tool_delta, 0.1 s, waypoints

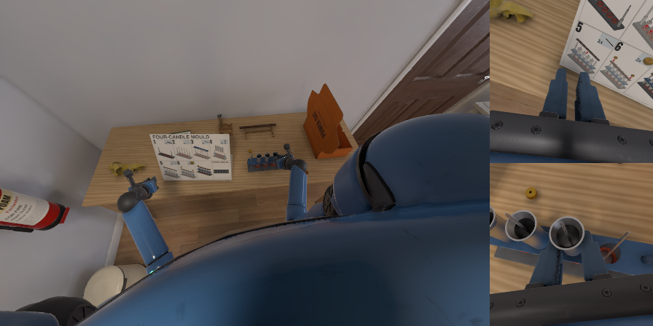R 186 839 514, -32 69 65, 89 0 45, 27. L -449 725 315, -21 71 68, 96 0 30, 16. Base. Camera 1739, 0 87 50, 100 0 0

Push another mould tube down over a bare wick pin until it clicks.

R502500499501497500473 L501500502500500500500 B501500500
